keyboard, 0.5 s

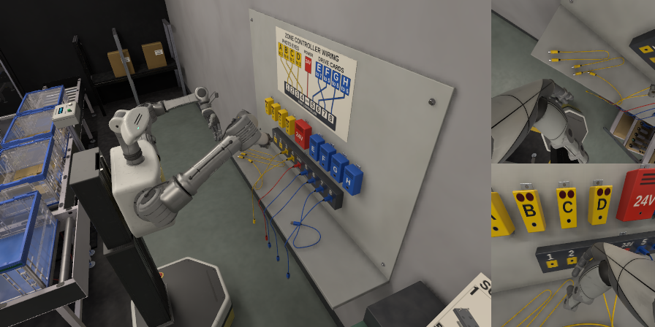R 4 887 1333, 3 81 59, 100 2 -9, 10, tips 17 32 122, 18 69 124, 7 47 80, -11 43 71. L -250 866 1448, 11 38 -92, -24 -89 -40, 104, tips 9 10 133, 25 -112 135, 6 -113 135, -11 -113 131. Base. Camera 1856, -6 60 80, 100 10 0

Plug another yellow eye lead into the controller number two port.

R> a29 r8 w37 k1 q21 l1
